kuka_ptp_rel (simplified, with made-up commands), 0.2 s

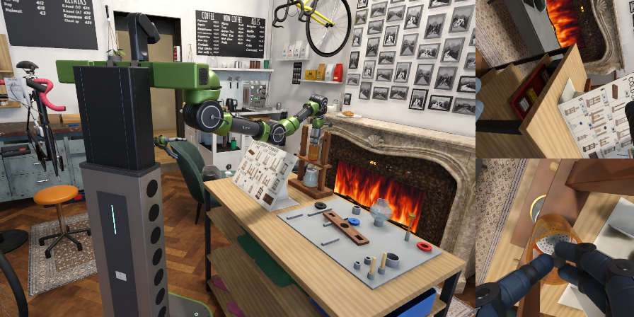R joints 34 67 50 13 -85 162, 701 -609 284, -8 4 -100, -97 22 8, 1, tips 0 -9 145, 12 9 147, -12 10 147. L joints 23 11 98 103 -86 86, 610 195 183, 57 -72 -40, -10 -54 84, 126, tips 0 75 145, 12 -74 147, -12 -74 147. Torso joints 577. Base. Camera -833 -670 657, 90 30 -31, 32 -95 2

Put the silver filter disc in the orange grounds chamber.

R: PTP_REL {A1 -0.01, A2 -0.09, A3 -0.08, A4 0.00, A5 0.17, A6 -0.03}
R: GRIP(0.0)
